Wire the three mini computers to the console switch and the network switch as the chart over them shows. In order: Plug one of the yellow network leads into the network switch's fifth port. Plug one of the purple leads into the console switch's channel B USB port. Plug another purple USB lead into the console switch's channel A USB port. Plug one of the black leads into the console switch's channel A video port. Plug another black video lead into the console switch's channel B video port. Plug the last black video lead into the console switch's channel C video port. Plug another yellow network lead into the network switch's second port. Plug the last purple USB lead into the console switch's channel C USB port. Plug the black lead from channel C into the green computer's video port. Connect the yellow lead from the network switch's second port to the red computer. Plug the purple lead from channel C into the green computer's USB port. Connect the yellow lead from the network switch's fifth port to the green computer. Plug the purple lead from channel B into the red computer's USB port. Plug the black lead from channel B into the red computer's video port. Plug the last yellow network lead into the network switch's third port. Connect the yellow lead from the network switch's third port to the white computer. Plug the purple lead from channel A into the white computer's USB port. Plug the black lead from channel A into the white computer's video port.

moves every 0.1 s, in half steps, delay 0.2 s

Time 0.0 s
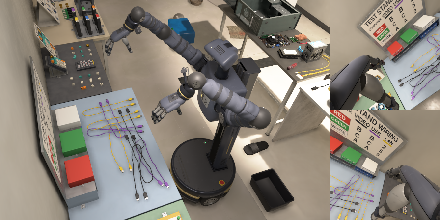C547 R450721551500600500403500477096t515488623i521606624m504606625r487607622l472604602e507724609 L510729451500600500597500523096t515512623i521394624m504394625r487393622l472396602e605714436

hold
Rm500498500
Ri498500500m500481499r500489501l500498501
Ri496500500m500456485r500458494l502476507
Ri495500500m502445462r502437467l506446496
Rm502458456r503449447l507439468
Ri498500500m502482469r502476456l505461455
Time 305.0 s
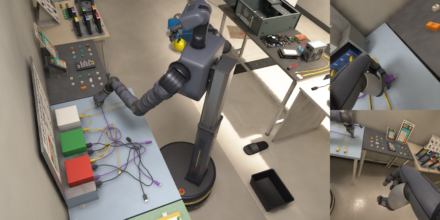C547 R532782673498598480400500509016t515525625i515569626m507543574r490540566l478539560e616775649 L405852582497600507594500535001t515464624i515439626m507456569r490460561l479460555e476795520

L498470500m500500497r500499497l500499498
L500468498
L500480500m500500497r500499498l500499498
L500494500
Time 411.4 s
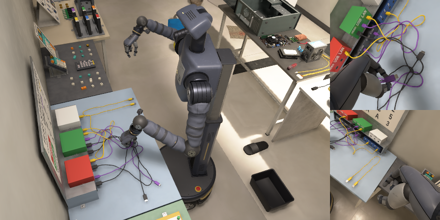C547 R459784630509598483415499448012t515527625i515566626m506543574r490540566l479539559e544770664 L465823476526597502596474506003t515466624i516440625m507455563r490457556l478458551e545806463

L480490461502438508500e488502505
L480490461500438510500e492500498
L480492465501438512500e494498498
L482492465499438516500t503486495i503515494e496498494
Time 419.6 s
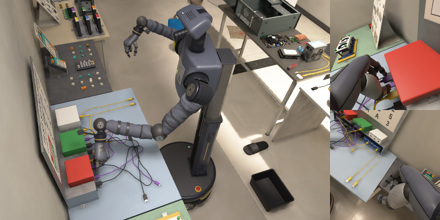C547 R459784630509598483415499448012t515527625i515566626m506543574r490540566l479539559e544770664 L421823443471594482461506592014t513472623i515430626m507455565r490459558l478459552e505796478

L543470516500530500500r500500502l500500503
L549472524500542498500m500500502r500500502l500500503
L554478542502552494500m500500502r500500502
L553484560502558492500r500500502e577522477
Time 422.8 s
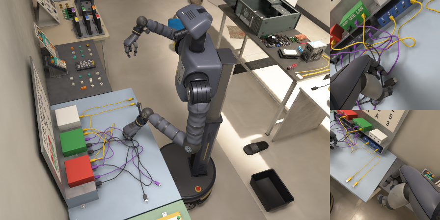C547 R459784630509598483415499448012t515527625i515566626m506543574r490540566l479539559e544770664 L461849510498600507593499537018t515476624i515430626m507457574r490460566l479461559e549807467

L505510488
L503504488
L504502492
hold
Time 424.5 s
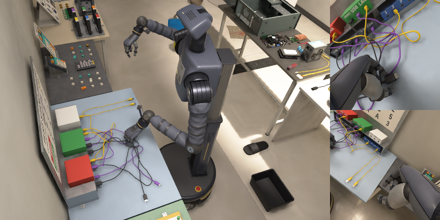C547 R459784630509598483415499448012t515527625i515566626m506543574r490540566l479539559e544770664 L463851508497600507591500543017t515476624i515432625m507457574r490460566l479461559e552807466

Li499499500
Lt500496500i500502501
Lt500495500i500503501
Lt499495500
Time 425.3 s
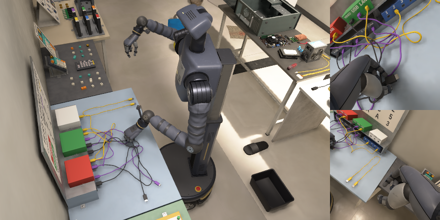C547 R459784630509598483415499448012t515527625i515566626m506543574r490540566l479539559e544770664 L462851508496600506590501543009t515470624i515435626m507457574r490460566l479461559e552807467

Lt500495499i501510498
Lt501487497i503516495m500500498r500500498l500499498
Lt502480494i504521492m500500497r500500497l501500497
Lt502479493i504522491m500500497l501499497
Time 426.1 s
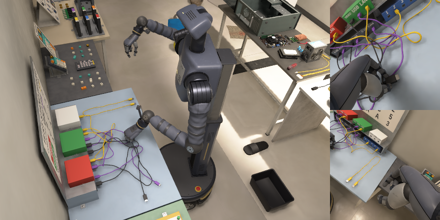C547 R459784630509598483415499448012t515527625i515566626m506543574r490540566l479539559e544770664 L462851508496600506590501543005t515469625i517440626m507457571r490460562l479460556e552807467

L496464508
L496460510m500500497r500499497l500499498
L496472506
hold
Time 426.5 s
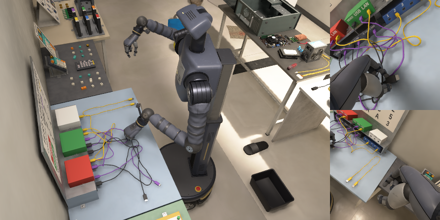C547 R459784630509598483415499448012t515527625i515566626m506543574r490540566l479539559e544770664 L461845509497600507590500543005t514468625i518440627m507457567r490460559l479460553e550807468

Lm500499498r499499499l500499499
L500500500
hold
Lm500499499r500498499l500500499
hold
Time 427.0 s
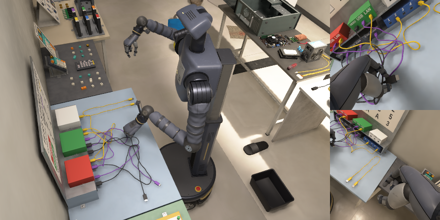C547 R459784630509598483415499448012t515527625i515566626m506543574r490540566l479539559e544770664 L461843509497600507590500543005t514468625i518440627m507456563r490459557l478458552e550807469

hold
hold
hold
hold
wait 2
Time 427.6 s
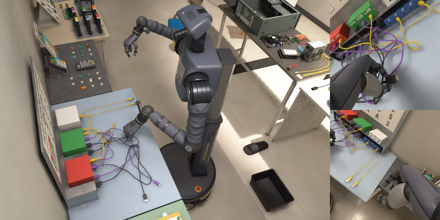C547 R459784630509598483415499448012t515527625i515566626m506543574r490540566l479539559e544770664 L461843509497600506590500543006t514468625i518440627m507455563r490457556l478458551e550807469

hold
hold
hold
hold
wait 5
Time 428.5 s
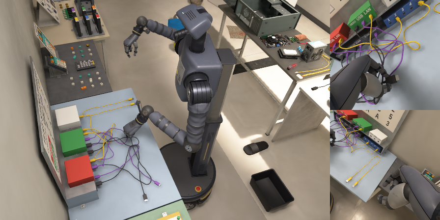C547 R459784630509598483415499448012t515527625i515566626m506543574r490540566l479539559e544770664 L461843509497600506590500543006t513468625i518440627m507455563r490457556l478458551e550807469

hold
hold
hold
hold
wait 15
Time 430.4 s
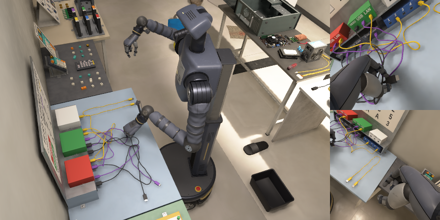C547 R459784630509598483415499448012t515527625i515566626m506543574r490540566l479539559e544770664 L461843509497600506590500543006t513468625i518440627m507455563r490457556l478458551e550807469

hold
hold
hold
Lt505480494
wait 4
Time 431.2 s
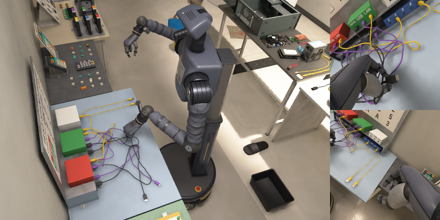C547 R459784630509598483415499448012t515527625i515566626m506543574r490540566l479539559e544770664 L461843509497600506590500543006t514469625i518440627m507455563r490457556l478458551e550807469

hold
hold
hold
hold
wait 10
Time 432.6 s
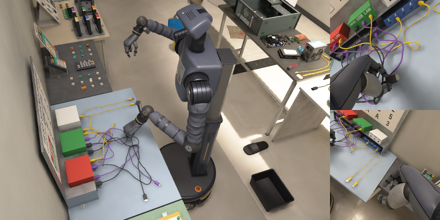C547 R459784630509598483415499448012t515527625i515566626m506543574r490540566l479539559e544770664 L461843509497600506590500543006t515469625i518440627m507455563r490457556l478458551e550807469

Lt502480493
hold
hold
hold
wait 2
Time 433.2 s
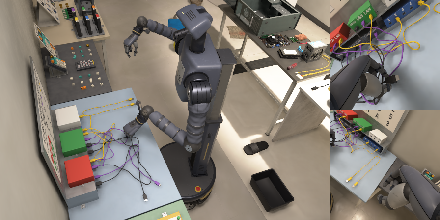C547 R459784630509598483415499448012t515527625i515566626m506543574r490540566l479539559e544770664 L461843509497600506590500543006t513468625i518440627m507455563r490457556l478458551e550807469

hold
L504502504
L508506508
L514510511
L517510513
L519510515
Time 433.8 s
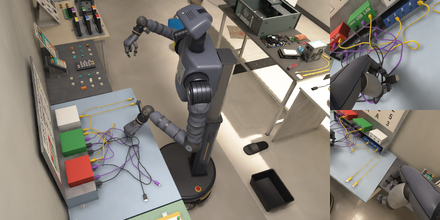C547 R459784630509598483415499448012t515527625i515566626m506543574r490540566l479539559e544770664 L462844510497600507590500543006t513468625i518440627m507455563r490457556l478458551e550807469

L517510515e508500500
L514510511e502498492
L510508508e498498490
L506504506t505480494e498500494
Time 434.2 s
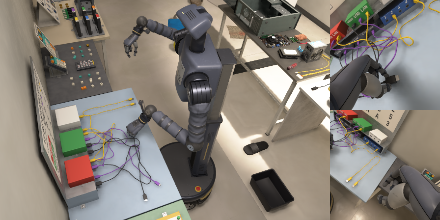C547 R459784630509598483415499448012t515527625i515566626m506543574r490540566l479539559e544770664 L466846513497600507590500543006t513468625i518440627m507455563r490457556l478458551e553807470

hold
hold
hold
hold
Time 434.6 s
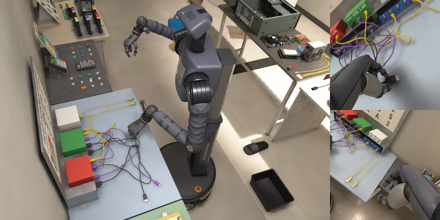C547 R459784630509598483415499448012t515527625i515566626m506543574r490540566l479539559e544770664 L467847514497600506590500543006t514469625i518440627m507455563r490457556l478458551e552807469

L500482498
L500466492502498500500
L495454476502490500500
L492450456502480502500
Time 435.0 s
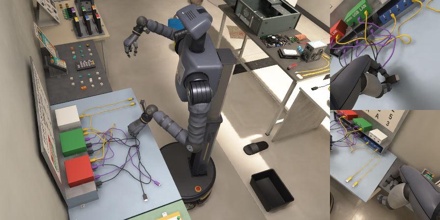C547 R459784630509598483415499448012t515527625i515566626m506543574r490540566l479539559e544770664 L467844514497600507590500543006t514469625i518440627m507455563r490457556l478458551e552807469

L487448432502468502500
L484452411504458502500e494498494
L482452399504454504500e490498492
L482454395504452504500e486500495
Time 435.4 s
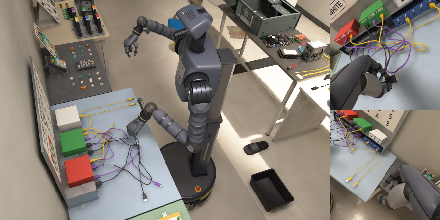C547 R459784630509598483415499448012t515527625i515566626m506543574r490540566l479539559e544770664 L465834503494599508581500559006t515469625i518440627m507455563r490457556l478458551e552807468

L482458395502450504500e480500499
L479464393502450504500e476500499
L479470391502448506500e472498497
L479476391500448506500e468498495
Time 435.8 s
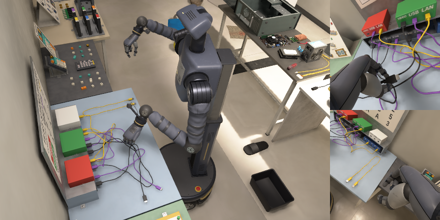C547 R459784630509598483415499448012t515527625i515566626m506543574r490540566l479539559e544770664 L460824480488599508554500584006t515469625i518440627m507455563r490457556l478458551e548807467

L479482389500448506500t502480493e464498496
L479488391500448506500e458496496
L478492403500450506500e452494498
L475496419498452504500e446492502
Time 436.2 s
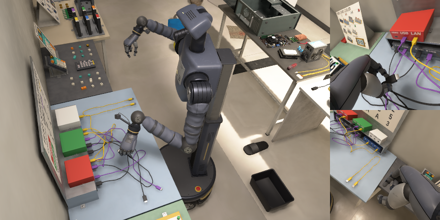C547 R459784630509598483415499448012t515527625i515566626m506543574r490540566l479539559e544770664 L455820456481598504518499598006t515469625i518440627m507455563r490457556l478458551e540806466

L472502445498458502500e444492506
L473506469498466500500
L477508483498476500500
L484506493498484500500
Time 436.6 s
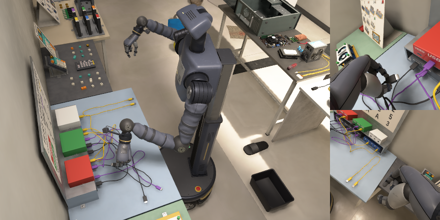C547 R459784630509598483415499448012t515527625i515566626m506543574r490540566l479539559e544770664 L449819441478598497485499599006t515469625i518440627m507455563r490457556l478458551e529805468

L494502496500492500500
L500500498
hold
hold
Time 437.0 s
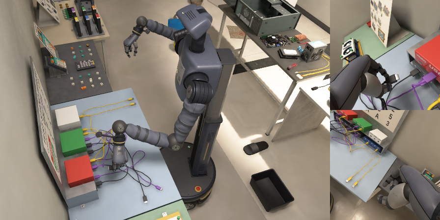C547 R459784630509598483415499448012t515527625i515566626m506543574r490540566l479539559e544770664 L447821439479598495474500597006t515469625i518440627m507455563r490457556l478458551e525804469

hold
hold
L482504493498492502500
L463508488496486506500
R500500500 L451510484496484506500
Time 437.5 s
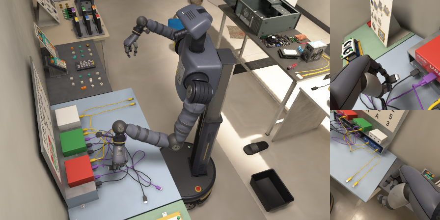C547 R459784630509598483415499448012t515527625i515566626m506543574r490540566l479539559e544770664 L446821439479597494474500597006t515469625i518440627m507455563r490457556l478458551e524804469

L447512482494484506500
L453510484496486506500
L461506486498490504500
L474502489
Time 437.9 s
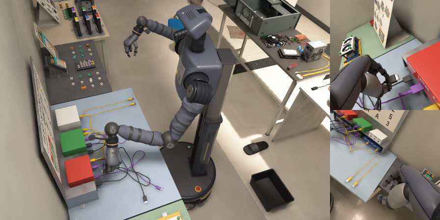C547 R459784630509598483415499448012t515527625i515566626m506543574r490540566l479539559e544770664 L437823436476596489464501593006t515469625i518440627m507455563r490457556l478458551e516801471

L482500493t501480493
hold
hold
hold
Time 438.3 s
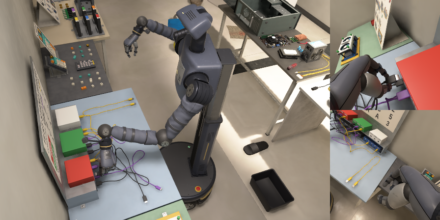C547 R459784630509598483415499448012t515527625i515566626m506543574r490540566l479539559e544770664 L430824433475596487459501591006t514468625i518440627m507455563r490457556l478458551e510798471

hold
hold
hold
hold
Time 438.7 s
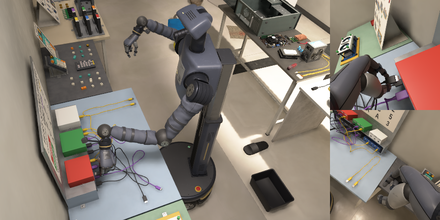C547 R459784630509598483415499448012t515527625i515566626m506543574r490540566l479539559e544770664 L430824433474596487459501591006t512468624i518440627m507455563r490457556l478458551e510798471

Lt504480494
hold
hold
hold
hold
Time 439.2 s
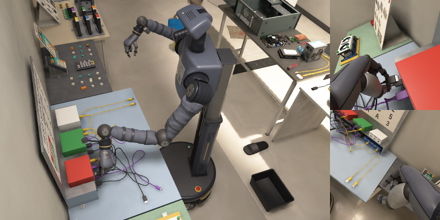C547 R459784630509598483415499448012t515527625i515566626m506543574r490540566l479539559e544770664 L430824433474596487459501591006t513468625i518440627m507455563r490457556l478458551e510798471

hold
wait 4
Lt505480493
hold
hold
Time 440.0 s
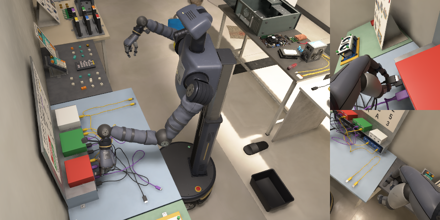C547 R459784630509598483415499448012t515527625i515566626m506543574r490540566l479539559e544770664 L430824433474596487459501591006t513468625i518440627m507455563r490457556l478458551e510798471

hold
hold
hold
L500500496
L500500494
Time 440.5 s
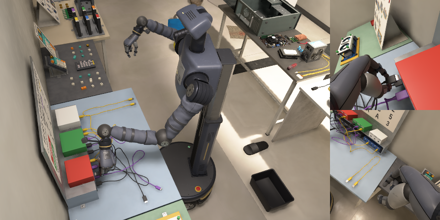C547 R459784630509598483415499448012t515527625i515566626m506543574r490540566l479539559e544770664 L430824433474596487459501591006t514468625i518440627m507455563r490457556l478458551e510798471

L498500494
L496500496
L494500496
L494500496
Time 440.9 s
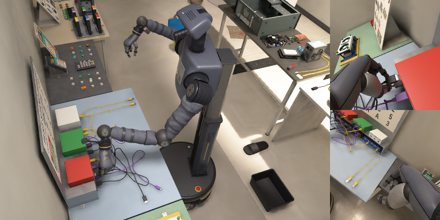C547 R459784630509598483415499448012t515527625i515566626m506543574r490540566l479539559e544770664 L430824432474596487459501591006t514468625i518440627m507455563r490457556l478458551e510798471

L492498496
L490500496
L490500496
L488500497
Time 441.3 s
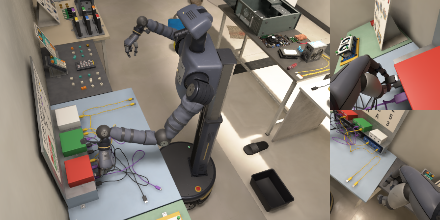C547 R459784630509598483415499448012t515527625i515566626m506543574r490540566l479539559e544770664 L429824432475596487459501591006t513468624i517440627m507455563r490457556l478458551e509797471

R498500500 L488498497
hold
hold
hold
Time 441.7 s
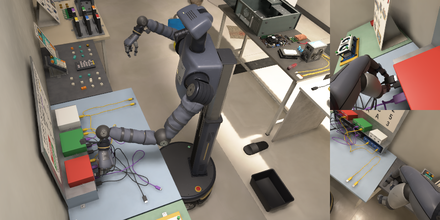C547 R459783630509598483415499447012t515527625i515566626m506543574r490540566l479539559e544770664 L429824432475596487459501591006t511468624i517440626m507455563r490457556l478458551e508797471

hold
Lt508480494
L494500498
L500500500
L504500502
R498500498 L506500502
L506500502
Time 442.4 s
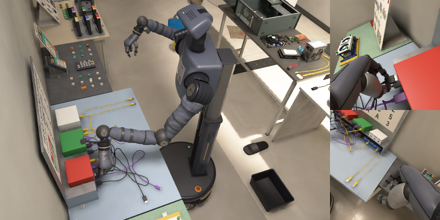C547 R459784630509598483415499448012t515527625i515566626m506543574r490540566l479539559e544770664 L429824432475596487459501591006t513468625i518440626m507455563r490457556l478458551e509798471

hold
hold
hold
hold
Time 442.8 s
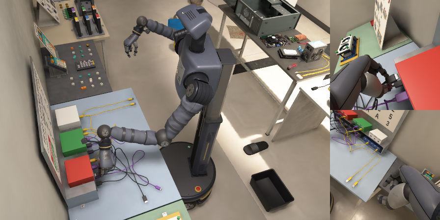C547 R459784630509598483415499448012t515527625i515566626m506543574r490540566l479539559e544770664 L430824432474596487460501591006t516469625i518440627m507455563r490457556l478458551e510798471

hold
L498500506t502480493
L496502510
hold
L496500500
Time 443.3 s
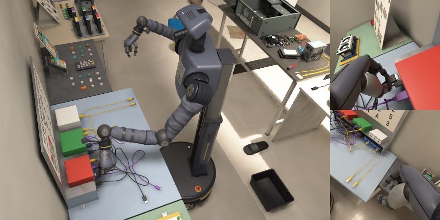C547 R459784630509598483415499448012t515527625i515566626m506543574r490540566l479539559e544770664 L430824433474596487459501591006t515469625i518440627m507455563r490457556l478458551e510798472

hold
R500500498 L496500496
L494500496
L494498496
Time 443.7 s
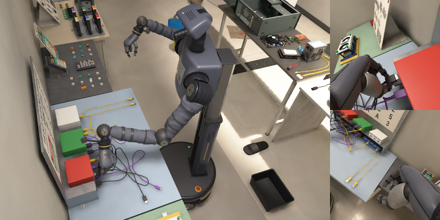C547 R459784630509598483415499448012t515527625i515566626m506543574r490540566l479539559e544770664 L429824433474596487459501591006t515469625i518440627m507455563r490457556l478458551e509798472

L494498498
L494500498
L494500498
hold
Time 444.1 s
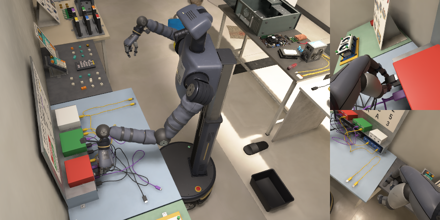C547 R459784630509598483415499448012t515527625i515566626m506543574r490540566l479539559e544770664 L429824433475596487459501591006t513468624i518439627m507455563r490457556l478458551e509797472

L494498500
hold
hold
hold
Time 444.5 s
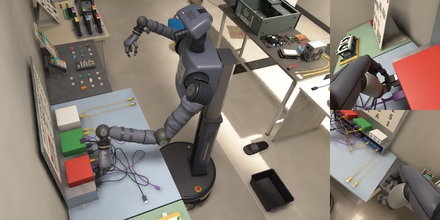C547 R459784630509598483415499448012t515527625i515566626m506543574r490540566l479539559e544770664 L428824433475596487459501591006t513468624i518439627m507455563r490457556l478458551e508797472

L494498500502500496500t505477492i502525490
L492498500503498488500t506467486i504534483e478484491
L490496500503498486500t506466484i504536481
L488494501503498486500i503537480
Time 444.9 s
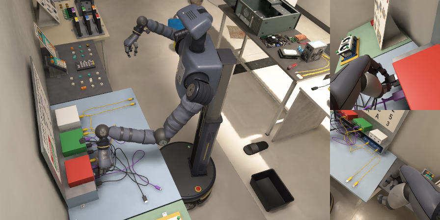C547 R459784630509598483415499448012t515527625i515566626m506543574r490540566l479539559e544770664 L429824433477597488459502591005t514467624i520439627m507455563r490457556l478458551e508797472

L490496500503498486500t508466485
L492496500503500488500
L490496500504500492500
L488498499502500494500
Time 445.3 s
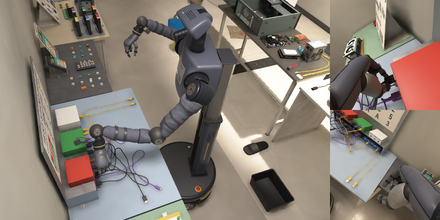C547 R459784630509598483415499448012t515527625i515566626m506543574r490540566l479539559e544770664 L428823433489599490457505590005t512467624i516439626m507455563r490457556l478458551e501792470

L486500499
L484500501
L480500501
L480500499
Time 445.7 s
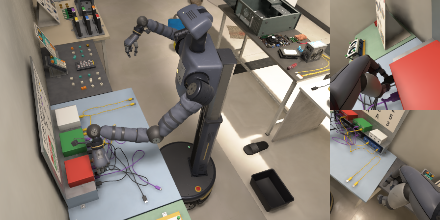C547 R459783630509598483415499448012t515527625i515566626m506543574r490540566l479539559e544770664 L427823433493599490457506590005t511467624i515439626m507455563r490457556l478458551e498790470

R496502500 L478500499
L476500501
L478502501
hold
